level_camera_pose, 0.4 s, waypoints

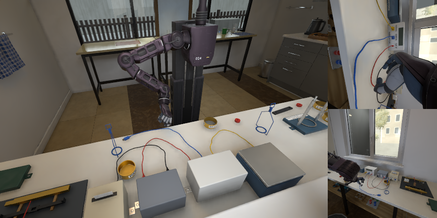R -32 555 625, -48 79 -39, 63 -1 -78, 17, tips 14 19 91, 14 60 92, 5 37 62, -8 33 55, -18 32 50. Base. Camera 616, -2 58 81, 100 4 0
R492639406452579461563499422017t500500500i500500500m500500500r500500500l500500500 B500500500

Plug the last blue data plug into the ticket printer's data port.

R492639406453579461563499422017t500499501i500501500 B494399498
